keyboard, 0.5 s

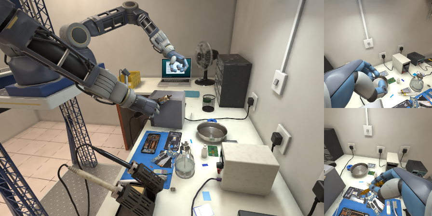R -51 273 523, 16 73 67, 91 15 -39, 0, tips 20 36 102, 20 49 106, 4 41 103, -9 32 50. L 66 185 725, -12 76 -64, -98 0 17, 6, tips 15 -26 90, 15 -53 91, 6 -36 62, -8 -34 55. Camera 516, -3 45 89, 100 6 0

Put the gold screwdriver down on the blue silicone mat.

R> d32 r12 w13 k1 q4 l14 L> a49 f34 s96 k3 e1 x1
